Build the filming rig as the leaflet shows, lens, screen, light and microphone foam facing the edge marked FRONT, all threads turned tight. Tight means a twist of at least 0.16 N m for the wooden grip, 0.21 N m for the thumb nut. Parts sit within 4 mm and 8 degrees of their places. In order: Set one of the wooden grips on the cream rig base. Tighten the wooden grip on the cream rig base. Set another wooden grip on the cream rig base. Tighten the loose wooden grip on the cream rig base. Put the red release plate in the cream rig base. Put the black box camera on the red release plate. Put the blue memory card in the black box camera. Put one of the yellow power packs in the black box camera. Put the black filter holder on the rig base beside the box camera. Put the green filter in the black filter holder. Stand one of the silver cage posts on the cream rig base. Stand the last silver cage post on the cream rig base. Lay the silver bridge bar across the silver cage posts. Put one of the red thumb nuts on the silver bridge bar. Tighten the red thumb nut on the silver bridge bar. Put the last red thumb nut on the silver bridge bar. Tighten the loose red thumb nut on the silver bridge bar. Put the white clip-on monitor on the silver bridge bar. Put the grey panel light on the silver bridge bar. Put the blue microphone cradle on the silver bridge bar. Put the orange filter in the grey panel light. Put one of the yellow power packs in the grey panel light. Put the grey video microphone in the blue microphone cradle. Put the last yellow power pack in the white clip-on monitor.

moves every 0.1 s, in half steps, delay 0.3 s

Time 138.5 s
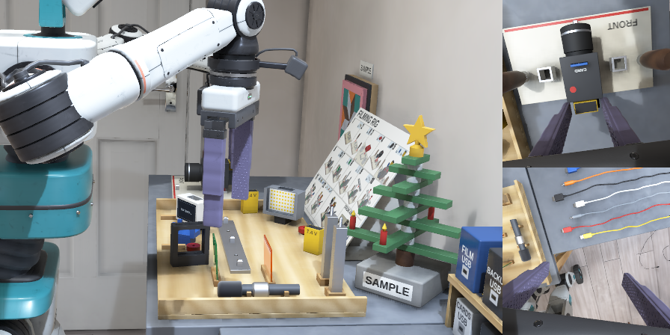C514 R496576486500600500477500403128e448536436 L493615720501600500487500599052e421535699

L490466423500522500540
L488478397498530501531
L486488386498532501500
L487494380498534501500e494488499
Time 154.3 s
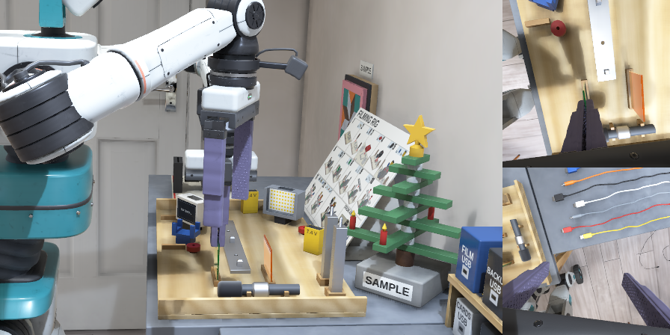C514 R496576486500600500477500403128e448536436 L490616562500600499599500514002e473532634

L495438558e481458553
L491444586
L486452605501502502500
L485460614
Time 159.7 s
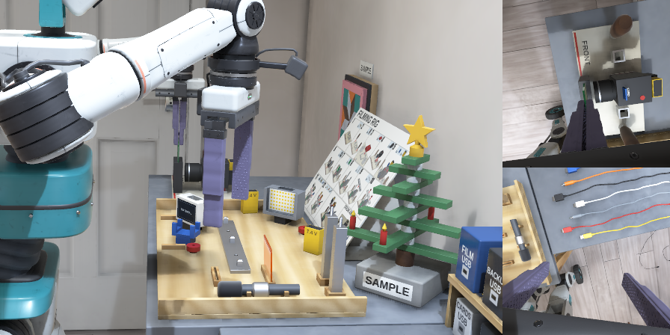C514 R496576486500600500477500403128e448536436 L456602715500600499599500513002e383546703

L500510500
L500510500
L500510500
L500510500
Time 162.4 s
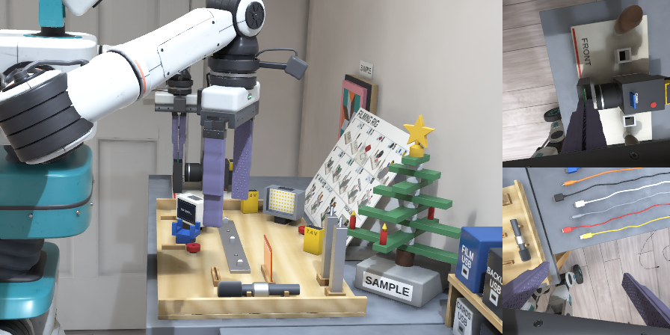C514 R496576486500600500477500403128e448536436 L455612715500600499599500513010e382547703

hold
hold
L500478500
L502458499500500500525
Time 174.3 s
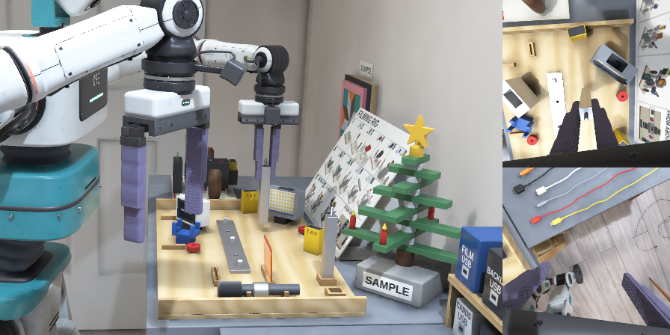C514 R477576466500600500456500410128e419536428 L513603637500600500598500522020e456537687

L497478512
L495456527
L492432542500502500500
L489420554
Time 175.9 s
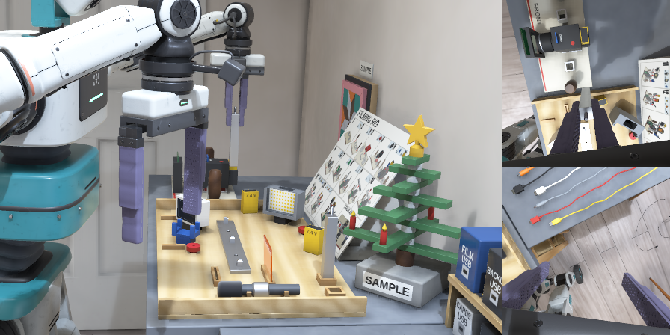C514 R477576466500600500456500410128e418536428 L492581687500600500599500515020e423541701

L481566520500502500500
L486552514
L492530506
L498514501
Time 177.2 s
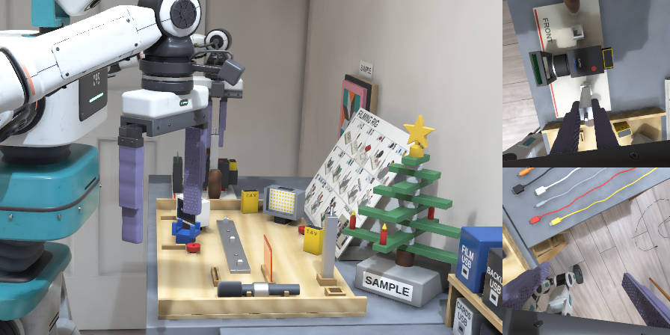C514 R477576466500600500456500410128e419536428 L481598700500600500599500513020e407547702

L500508500
L500508500
L500510500
L500512500
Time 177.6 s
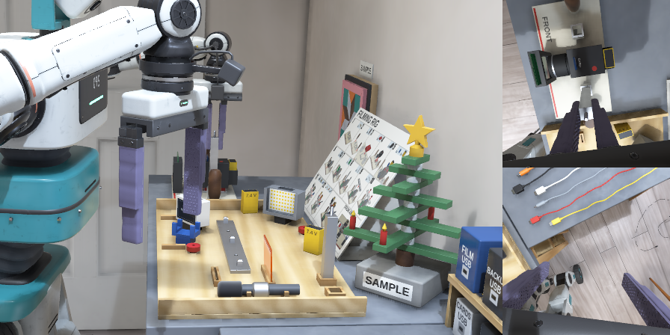C514 R477576466500600500456500410128e419537428 L481600700500600500599500513020e407548702

L500510500
L500510500
L500510500
L500510500
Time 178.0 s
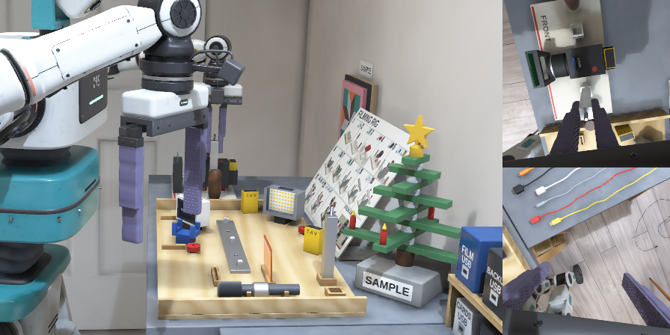C514 R477576466500600500456500410128e419537428 L481603700500600500599500513020e406548702

L500508500
L500508500
L499510498
L499510498
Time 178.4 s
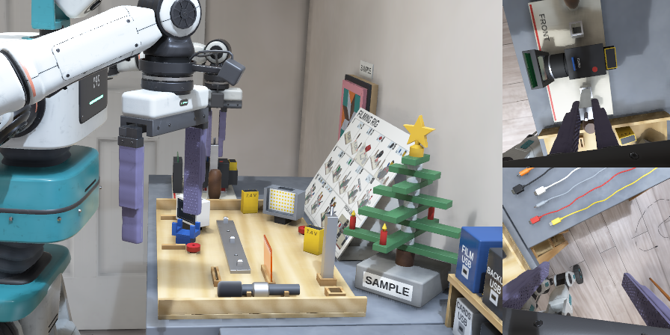C514 R477576466500600500456500410128e419537428 L481605700500600499599500513020e406548702

L500508500
hold
hold
hold
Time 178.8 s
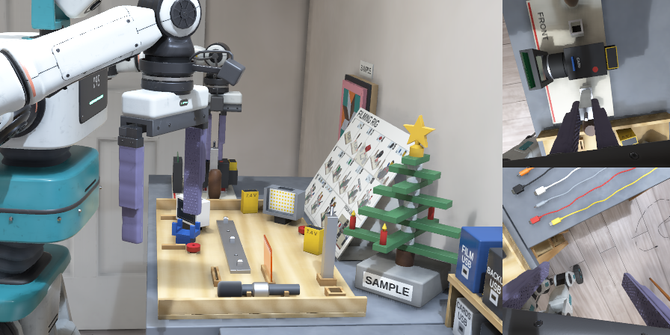C514 R477576466500600500456500410128e419537428 L481607700500600500599500513020e406548702

L500500500
hold
hold
hold
L500502500500500500515
hold
L500504500
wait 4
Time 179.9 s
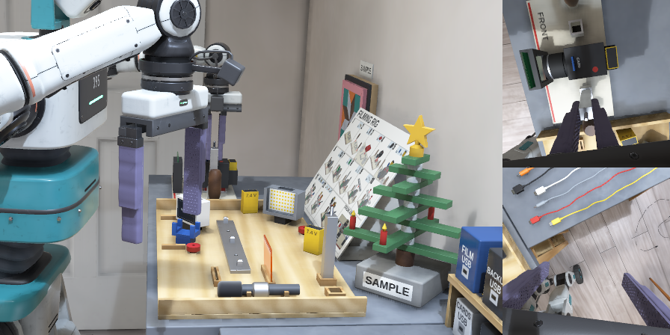C514 R477576466500600500456500410128e419537428 L481607700500600500599500513035e406548702

hold
L502476496
L504450492
L508426484
L513416474500500500508
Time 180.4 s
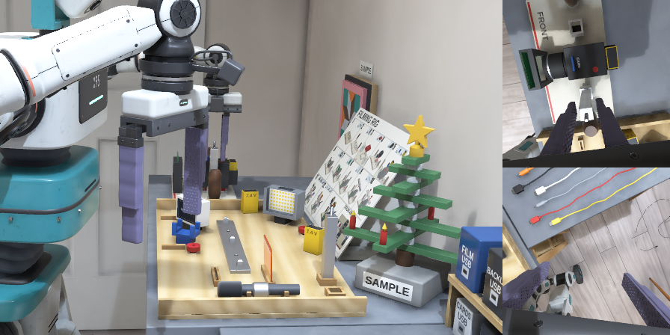C514 R477576466500600500456500410128e419537428 L481606699500600500599500513035e406548702

L523430451
L534454430
L542478411
L549494398
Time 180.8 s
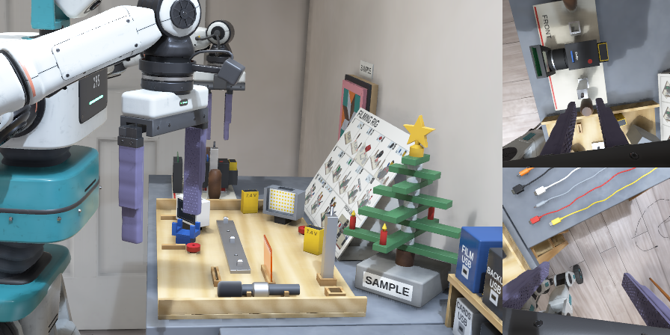C514 R477576466500600500456500410128e419537428 L484590693501600500599499513043e413546702

L550500392
L550502392e579476478
L550502392500498500500
L550500392
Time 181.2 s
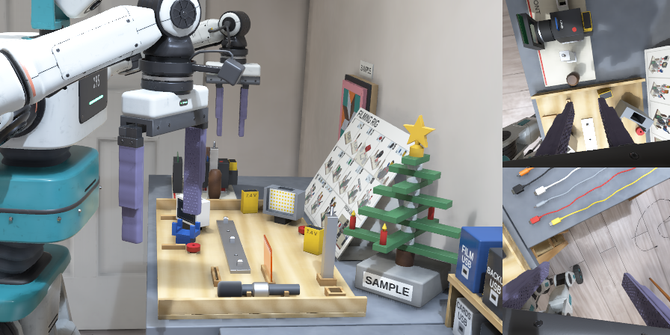C514 R477576466500600500456500410128e419537428 L494587671500600500599500513043e428542700

L550502392
L551502393
L551502393e582484443
L550502392e577482436
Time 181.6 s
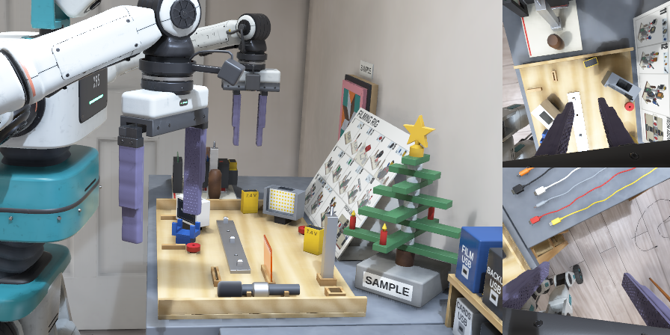C514 R477576466500600500456500410128e419537428 L505587647500600501599500514043e448538692

L550502392e572484430
L551500393e571484419
L551500393
L551500393
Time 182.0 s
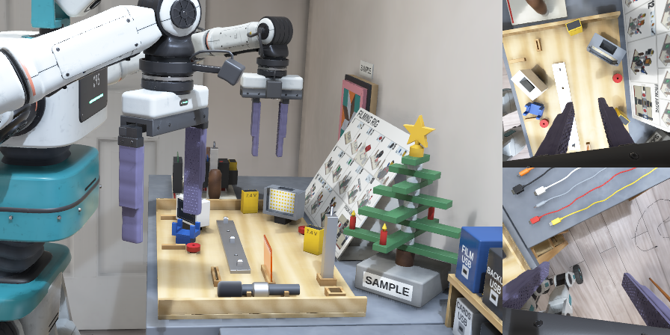C514 R477576466500600500456500410128e419537428 L514587627499600501599501513043e462535682

L552500392
L552502392
L551502393
L549502395
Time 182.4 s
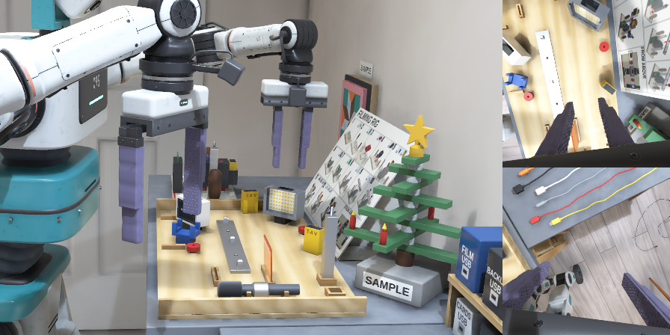C514 R477576466500600500456500410128e419537428 L527587600499600501599501514043e479532656

L549504398
L546508407
L537514430
L527518453500498497500
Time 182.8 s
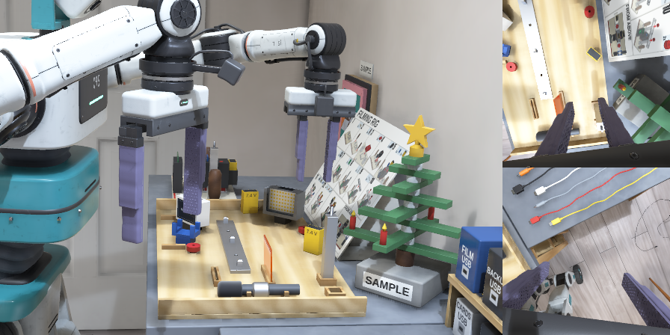C514 R477576466500600500456500410128e419537428 L537588576499600500599501514043e486532629

L515514478
L506510495
L502506503
L501504502
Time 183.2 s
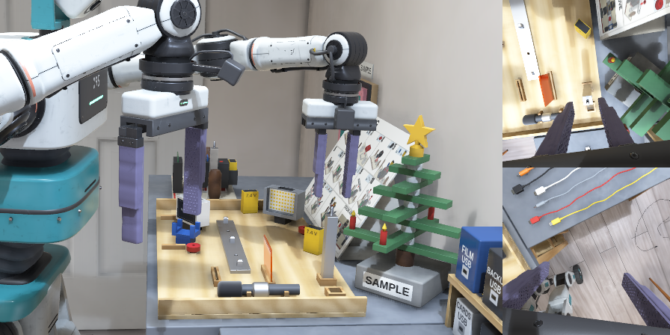C514 R477576466500600500456500410128e419537428 L543591565499600501599501515043e485533612

hold
hold
hold
hold
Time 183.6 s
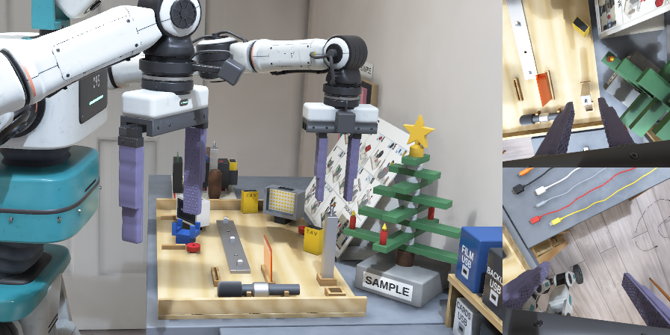C514 R477576466500600500456500410128e419537428 L543592565500600501599500515043e485534612

L500514503
L500530503498502501500
L500540503
L500544500
L500542500
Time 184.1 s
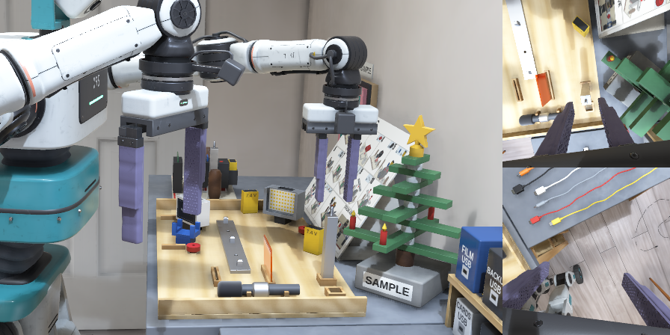C514 R477576466500600500456500410128e419537428 L543594565500600500599500514043e486536613

L500536500
L500530500
L500520500
L500510500
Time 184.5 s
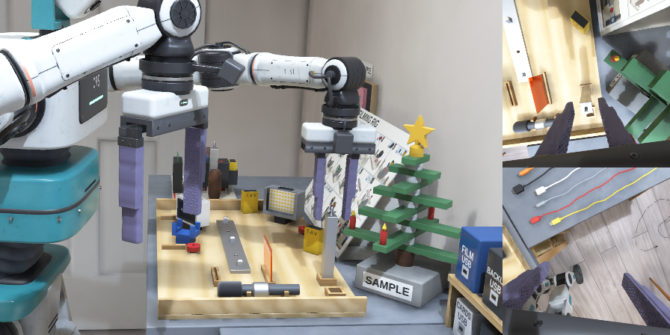C514 R477576466500600500456500410128e419537428 L543603565499600500599501514043e487540615

hold
hold
L500500500500500500465
hold
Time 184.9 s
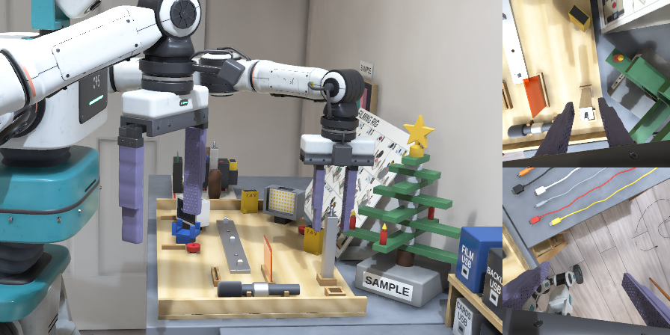C514 R477576466500600500456500410128e419537428 L543607565499600500599501514043e487542615

hold
hold
hold
hold
hold
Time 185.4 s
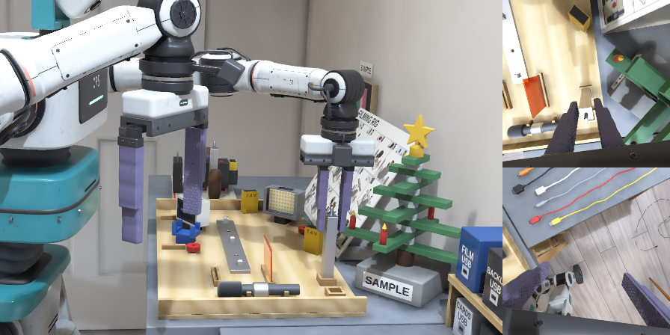C514 R477576466500600500456500410128e419537428 L543607565499600500599501514020e487542615

hold
L500476500
L498454504
L489448521
L479456545500502500500
L464474574
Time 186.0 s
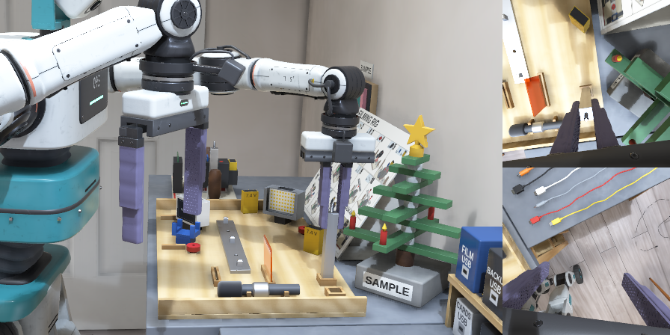C514 R477576466500600500456500410128e419537428 L543604565499600500599501514020e487541615

L452490597500504500500
L446502609
L446506609500504503500
L448512602
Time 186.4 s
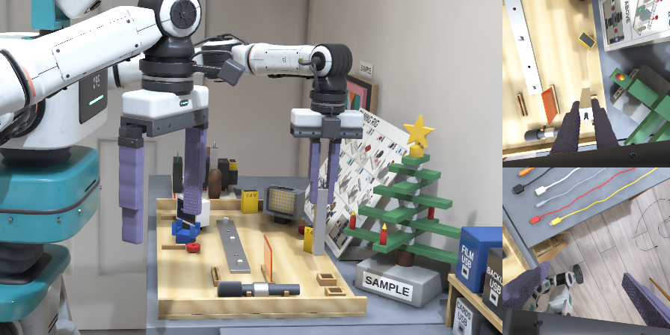C514 R477576466500600500456500410128e419537428 L536597581501600500599499512020e486536637

L454518593500504503500
L465524569
L479524542e479506537
L491516517
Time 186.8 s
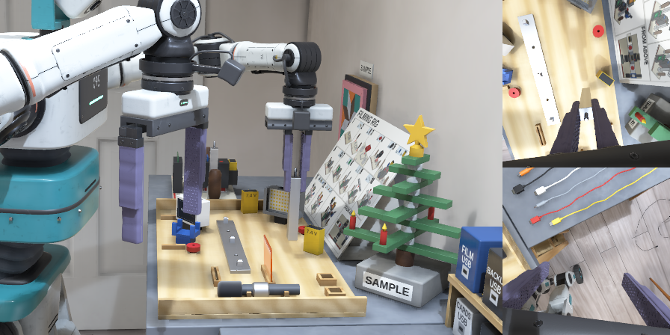C514 R477576466500600500456500410128e419537428 L525599603501600499600499509020e478538662

hold
L500500500
hold
B500500501
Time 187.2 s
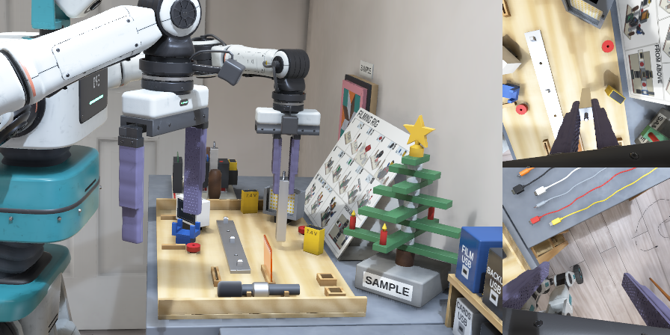C514 R477576466500600500456500410128e419537428 L522602608500600500600500508020e475539667

B500500511
B500500528
L500500503500500500500 B500500544
R502500503 B500500551
B500500547
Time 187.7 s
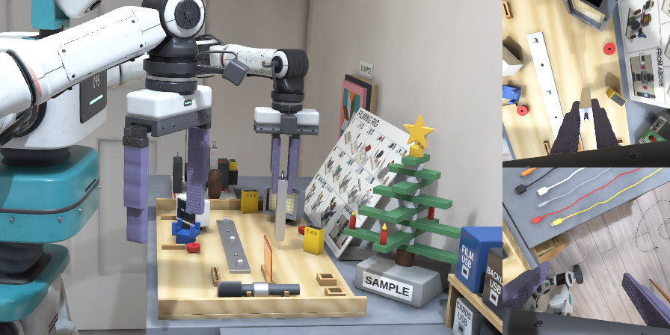C514 R481576469500600500460500409128e424537429 L520602613500600500599500512020e471539670

R500500500 B500500533
B500500515
R498500497 L500498497
L500498497
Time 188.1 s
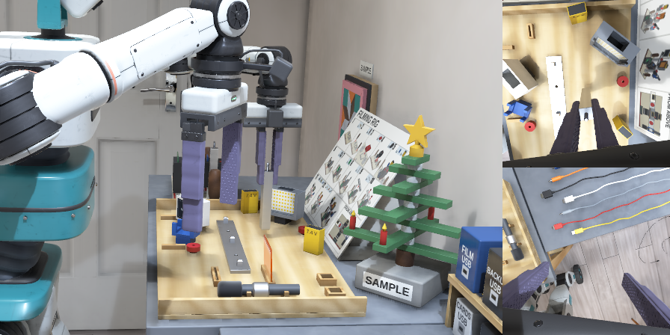C514 R493576482500600500472500404128e442537434 L513603630500600500597500526020e456539679

hold
hold
hold
L494480515
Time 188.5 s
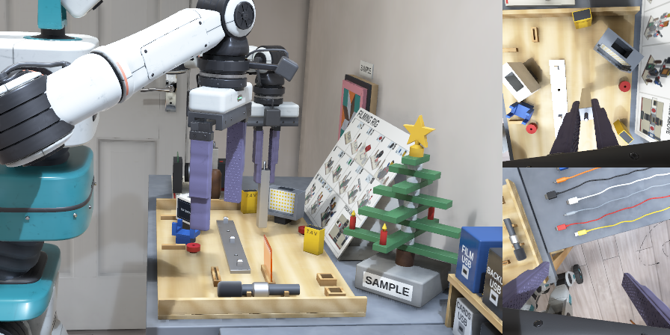C514 R493576482500600500473500404128e443537434 L512602630500600500597500526020e455539679

L488460533
L479444560500502500500
L472440584500504500500
L467440597500504500500
L464440603501504502500
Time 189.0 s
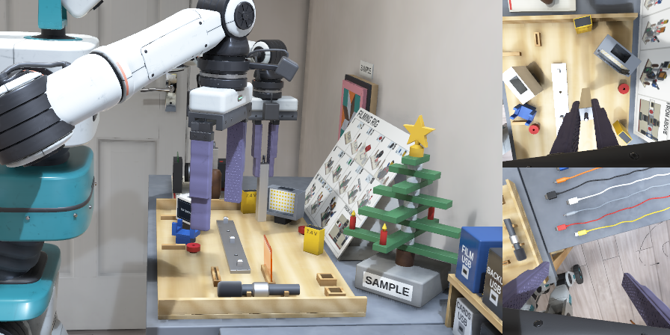C514 R493576482500600500473500404128e443537434 L511598634500600500597500526020e453537681

L462440604501504502500
L464440603
L465440604501504502500
L465440604501504502500e452478517
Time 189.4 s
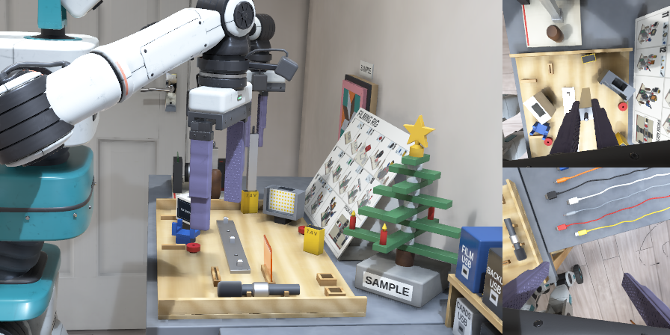C514 R493576482500600500473500404128e443537434 L503583657500600500597500523020e437534693

L465440604e452466513
L465442604502504499500e453462509
L463452605e459474507
L463466608501504502500e470482504
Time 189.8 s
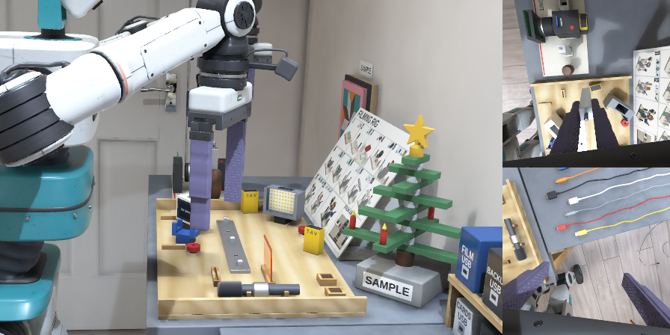C514 R493576482500600500473500404128e443537434 L495570680500600499598500520020e426530697

L463496611501504502500e469494506
L464526610503504500500e467510510
L466550606
L467562600503502500500
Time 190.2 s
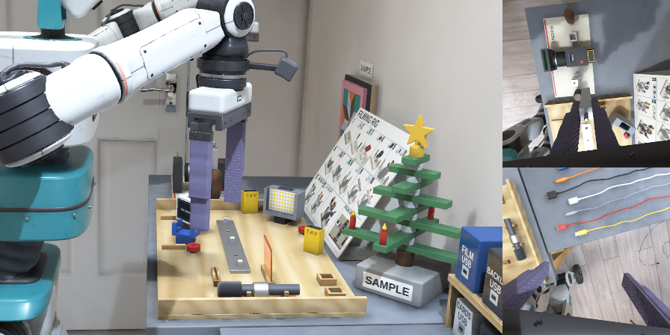C514 R493576482500600500473500404128e443537434 L487561703500600499599500517020e418526699

L472566584503504500500
L476570567
L483584552
L488592540
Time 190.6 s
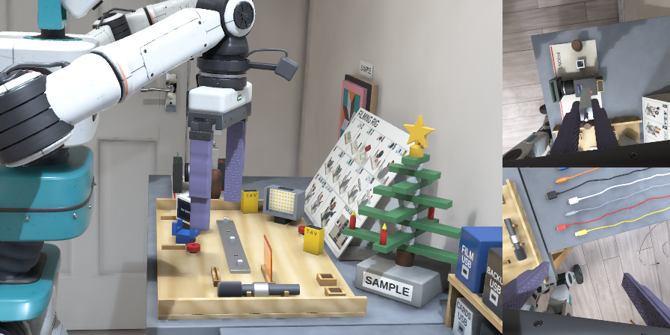C514 R493576482500600500473500404128e443537434 L479573725500600499599500515020e413531701

L493580526500502500500
L497558512
L498534504
L500514500
